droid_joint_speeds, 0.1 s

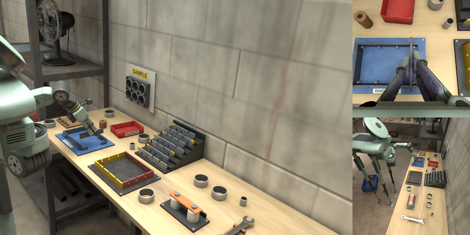R joints -111 93 60 138 82 80 -31, 564 196 87, 53 1 -85, 0 -100 -1, 5. Torso joints 573. Camera -44 -997 697, 65 67 -37, 74 -67 7

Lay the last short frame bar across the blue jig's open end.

[0.01, 0.00, 0.04, 0.08, 0.05, -0.03, -0.09, 1.00, 0.001]
